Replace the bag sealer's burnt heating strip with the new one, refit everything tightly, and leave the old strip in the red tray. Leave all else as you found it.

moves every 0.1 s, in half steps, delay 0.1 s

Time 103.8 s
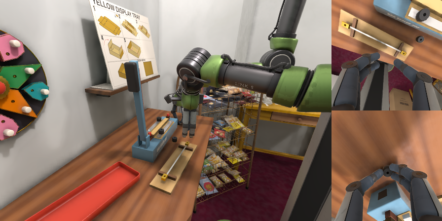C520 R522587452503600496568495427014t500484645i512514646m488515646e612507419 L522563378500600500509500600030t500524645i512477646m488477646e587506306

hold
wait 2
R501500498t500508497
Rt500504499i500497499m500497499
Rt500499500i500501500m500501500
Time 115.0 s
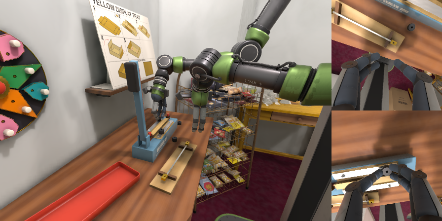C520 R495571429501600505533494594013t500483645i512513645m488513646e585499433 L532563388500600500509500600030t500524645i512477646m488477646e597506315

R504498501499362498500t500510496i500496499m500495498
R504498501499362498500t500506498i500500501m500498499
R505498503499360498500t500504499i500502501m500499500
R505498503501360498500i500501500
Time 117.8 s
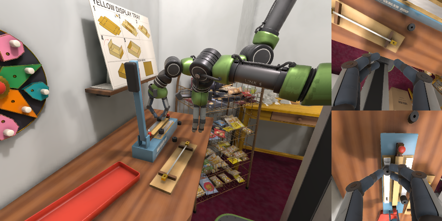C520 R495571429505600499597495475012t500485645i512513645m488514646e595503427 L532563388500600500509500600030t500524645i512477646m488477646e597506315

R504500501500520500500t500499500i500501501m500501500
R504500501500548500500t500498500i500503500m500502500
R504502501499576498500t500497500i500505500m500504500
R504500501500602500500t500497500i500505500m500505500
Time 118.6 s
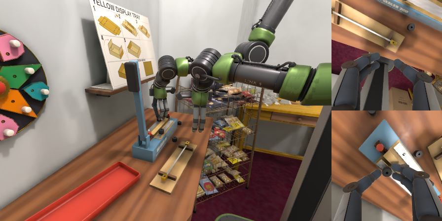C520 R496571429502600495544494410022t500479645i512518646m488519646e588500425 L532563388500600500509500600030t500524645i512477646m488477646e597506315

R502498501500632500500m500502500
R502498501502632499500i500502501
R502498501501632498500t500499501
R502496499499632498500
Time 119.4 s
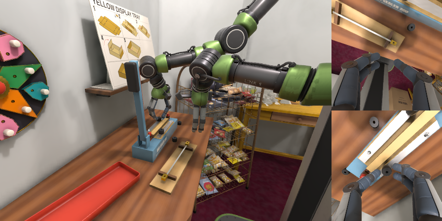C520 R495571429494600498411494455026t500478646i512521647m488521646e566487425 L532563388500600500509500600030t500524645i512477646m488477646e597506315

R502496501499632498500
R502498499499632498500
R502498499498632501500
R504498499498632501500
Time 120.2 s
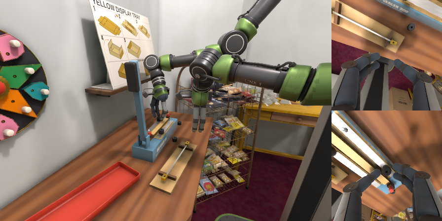C520 R495571429497600505455494589026t500478646i512521647m488521646e571490433 L532563388500600500509500600030t500524645i512477646m488477646e597506315

R502498499498632501500
R502500499498632501500
R502500499498632501500
R502498499498632501500
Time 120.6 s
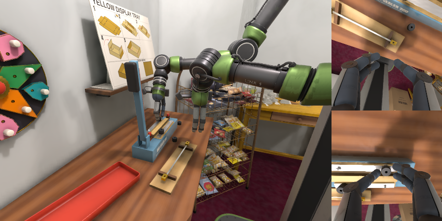C520 R495571429502600506531494595026t500478646i512521647m488521646e582497433 L532563388500600500509500600030t500524645i512477646m488477646e597506315

R502498499499630502500
R502498499501628502500
R500498500501624502500
R499498498499594502500
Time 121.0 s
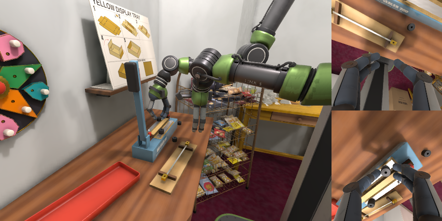C520 R495571429506600503588494547026t500478646i512521647m488521646e592502431 L532563388500600500509500600030t500524645i512477646m488477646e597506315

hold
R501498498501520502500
hold
hold
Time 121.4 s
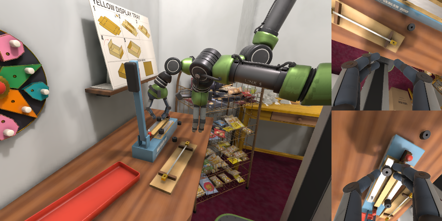C520 R495571429505600501598495517026t500478646i512521647m488521646e595503429 L532563388500600500509500600030t500524645i512477646m488477646e597506315

R502500499
Rt500506500i500495500m500496501
hold
R499500498500490500500t500506500i500495500
R501500498500468500500t500501500i500495500m500494500
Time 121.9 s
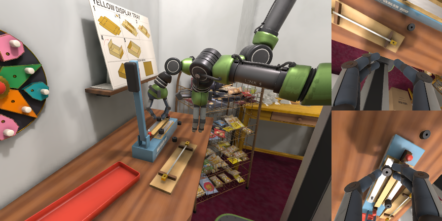C520 R495571429505600501598495517020t500481646i512518647m488519647e595503429 L532563388500600500509500600030t500524645i512477646m488477646e597506315

R503500497500438500500t500504498i500498499m500498499
R504498499500406500500t500507497i500496498m500496498
R503498497500382500500t500512495i500494497m500494497
R504498499498370501500t500513495
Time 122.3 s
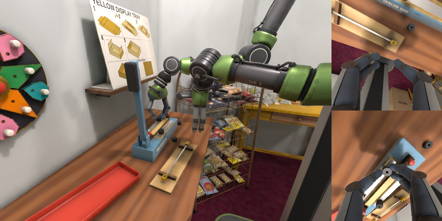C520 R495571429505600503589494545016t500482646i512515646m488516647e593502430 L532563388500600500509500600030t500524645i512477646m488477646e597506315

R504498499498364501500
R504496499498364499500
R504496499499362498500t500511496m500494498
R504496501499364498500
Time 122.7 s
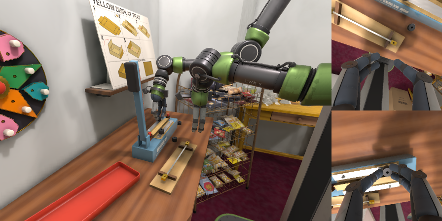C520 R495571428501600506532494595014t500484645i512514646m488515646e584498433 L532563387500600500509500600030t500524645i512477646m488477646e597506315

R505496503499364498500
R505496503499364498500
R505496503499362498500
R503496503501362498500
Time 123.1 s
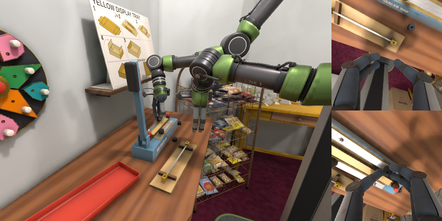C520 R495571428497600505454494589014t500484645i512514646m488515646e572491433 L532563388500600500509500600030t500524645i512477646m488477646e597506315

R503496503501364498500
R503496503502364499500
R501496504502364499500
R501496504502362499500
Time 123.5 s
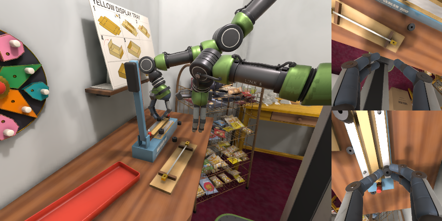C520 R496571428494600501404494528014t500484645i512514646m488515646e563485430 L532563388500600500509500600030t500524645i512477646m488477646e597506315

R501496504504362499500
R499496504504362499500
R499496502504364501500
R499496502502364501500
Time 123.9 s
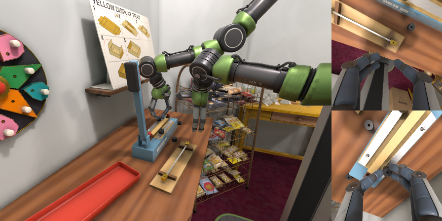C520 R496571429495600496413494450014t500484645i512514646m488515646e565486426 L532563388500600500509500600030t500524645i512477646m488477646e597506315

R499496502502362501500
R498496501502362501500
R498496501503362503500
R498496499503362503500
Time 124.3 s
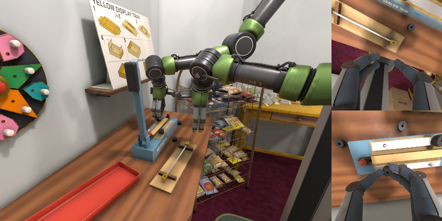C520 R495571429499600493475493403014t500484645i512514646m488515646e575493424 L532563388500600500509500600030t500524645i512477646m488477646e597506315

R498496499503362503500
R499496498503362503500
R499496498501364504500
R501496496501366504500
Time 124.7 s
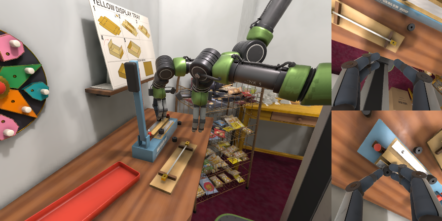C520 R495571429504600495553493416014t500484645i512514645m488515646e587500425 L532563388500600500509500600030t500524645i512477646m488477646e597506315

R499496496501382504500
R499496498501420504500
R501496498499460504500
hold
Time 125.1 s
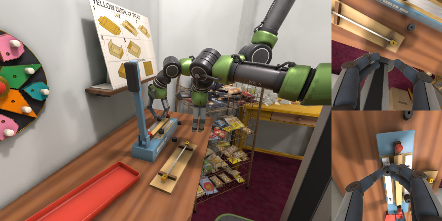C520 R495571429506600499595494469014t500484645i512514645m488515646e594502427 L532563388500600500509500600030t500524645i512477646m488477646e597506315

hold
hold
R502498499500510500500t500510496i500496499
R502498499500522500500t500504498i500498499m500498499
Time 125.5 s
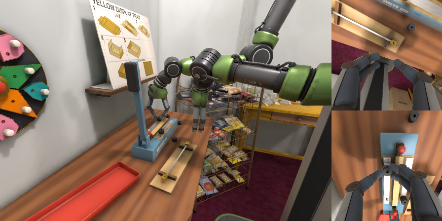C520 R495571429505600499597495475014t500484645i512514645m488515646e595503427 L532563388500600500509500600030t500524645i512477646m488477646e597506315

R504498499500550500500t500499500i500501500m500501500
R504498499500578500500t500498500i500502500m500502500
R504498499501606502500t500497500i500503500m500503500
R502498499501622502500t500497500i500504500m500504500
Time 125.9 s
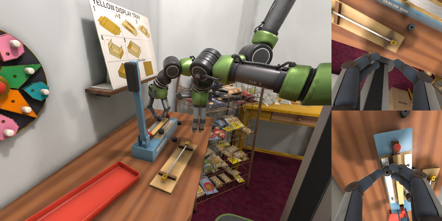C520 R495571429505600497588494452017t500481645i512514645m488516646e593502427 L532563388500600500509500600030t500524645i512477646m488477646e597506315

R501498502501628502500m500503500
R501496502500632500500
R501498502502632499500i500502500
R502498501502632499500i500502501m500501500
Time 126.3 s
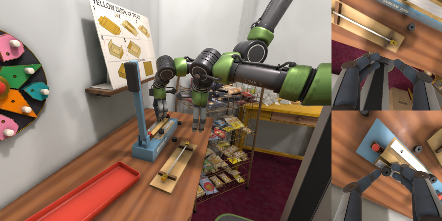C520 R495571429501600494533494406023t500479645i512518646m488520646e585499424 L532563388500600500509500600030t500524645i512477646m488477646e597506315

R502498501502632499500t500499500i500502501
R504496501500632500500i500502501
R504496501500632500500
R504496501499632498500
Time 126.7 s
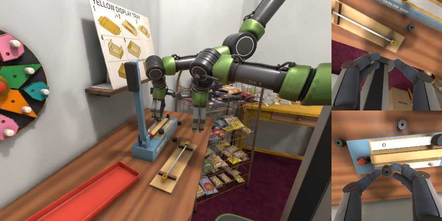C520 R495571429497600495457494410025t500478645i512520646m488520646e573492423 L532563388500600500509500600030t500524645i512477646m488477646e597506315

R504498499499632498500i500501500
R502498499499632498500
R504498499499632498500
R504496501499632498500
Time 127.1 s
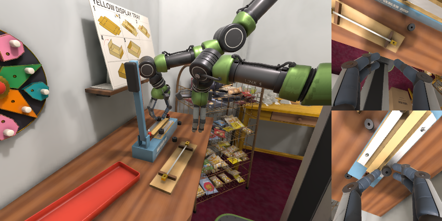C520 R495571429494600498406494466026t500478645i512521647m488521646e563485426 L532563388500600500509500600030t500524645i512477646m488477646e597506315

R504498499500632500500
R502498499500632500500
R502498499498632501500
R502498499498632501500
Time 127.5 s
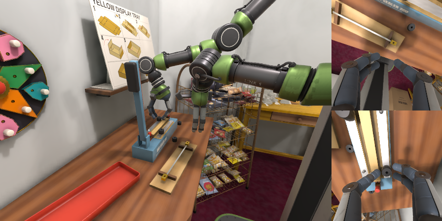C520 R495571429494600503410494542026t500478645i512521647m488521646e564485431 L532563388500600500509500600030t500524645i512477646m488477646e597506315

R502498499498632501500
R502498499498632501500
R502498499498632501500
R504498499498632501500
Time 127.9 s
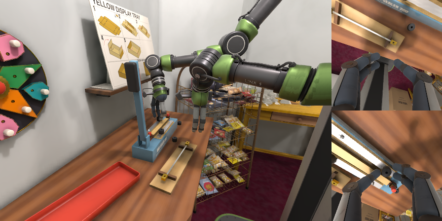C520 R495571429498600506466494594026t500478645i512521647m488521646e573492433 L532563388500600500509500600030t500524645i512477646m488477646e597506315

R504498499498632501500
R502500499498632501500
R502500499499630502500
R500500500499630502500
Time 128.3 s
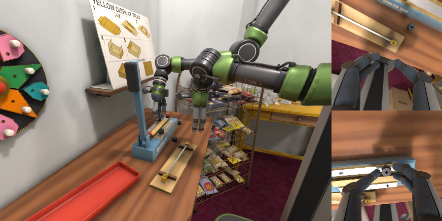C520 R495571429503600505542494591026t500478645i512521647m488521646e585499432 L532563388500600500509500600030t500524645i512477646m488477646e597506315

R502498499501630502500
R500498500501624502500
R499498498499588504500
R499498498499548504500
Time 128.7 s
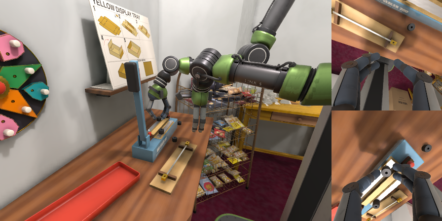C520 R495571429506600502593493537026t500478645i512521647m488521646e594502430 L532563388500600500509500600030t500524645i512477646m488477646e597506315

R501498498
hold
hold
hold
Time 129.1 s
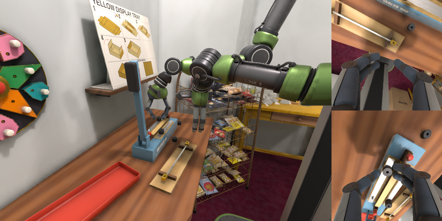C520 R495571429504600501599495516026t500478645i512521647m488521646e595503429 L532563388500600500509500600030t500524645i512477646m488477646e597506315

Rt500505500i500495500m500496500
R504498501500496500500
R504498501500476500500t500505500i500495500
R504498499500448500500t500505500i500495500m500496500
R504500499499414498500t500500499m500496501
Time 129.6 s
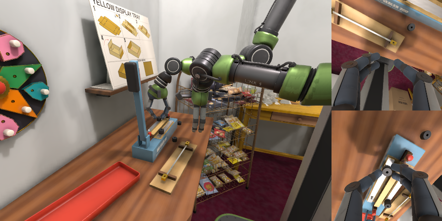C520 R495571429505600501598495520019t500481646i512517647m488517646e595503429 L532563388500600500509500600030t500524645i512477646m488477646e597506315

R503500497499388498500t500502499i500499500m500501500
R503498497500372500500t500506498i500498499m500498499
R503498497499366502500t500511496i500495497m500495497
R504498499498364501500t500512496i500493497m500494498
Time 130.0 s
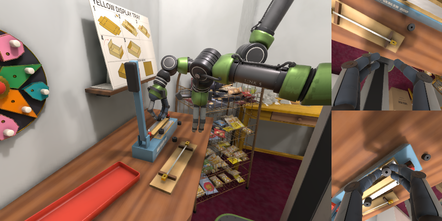C520 R495571429504600504571494571017t500481645i512514647m488516646e590501431 L532563388500600500509500600030t500524645i512477646m488477646e597506315

R504498499498364501500m500494498
R504496501500362500500
R504496501500364500500
R504496501499364498500
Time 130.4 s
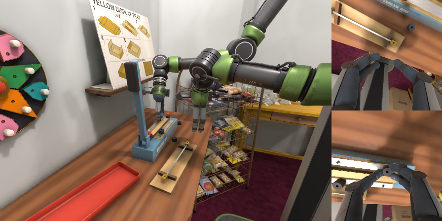C520 R495571429499600506498494600014t500483645i512514646m488514646e579496433 L532563388500600500509500600030t500524645i512477646m488477646e597506315

R504496501499364498500
R505496503499364498500
R505498503500364500500
R505496503502364499500
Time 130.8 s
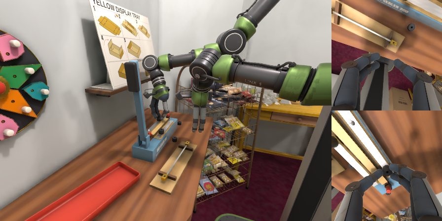C520 R495571429495600504427494568014t500483645i512514646m488514646e568488432 L532563388500600500509500600030t500524645i512477646m488477646e597506315

R505496503502364499500
R502496501502364499500
R503498503501364498500
R502498501502364499500
